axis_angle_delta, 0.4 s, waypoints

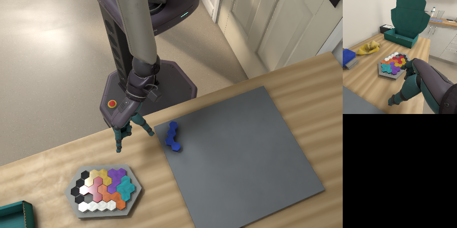R 410 -285 121, 51 -7 -86, -13 -99 0, 65, tips 15 -9 124, 15 98 126, 6 43 74, -10 40 66, -21 39 60. Base. Camera 740 -391 1049, -33 24 -91, 59 81 0

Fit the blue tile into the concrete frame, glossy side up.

position: -0.3 6.1 -0.5; rotation: 0.01 0.00 1.00 27.9; thumb: 0.0 0.0 0.0; index: 0.0 0.4 -0.2; middle: 0.0 0.0 -0.1; ring: 0.0 0.0 0.0; little: 0.0 0.0 0.0
base: 0.0 0.0 0.0
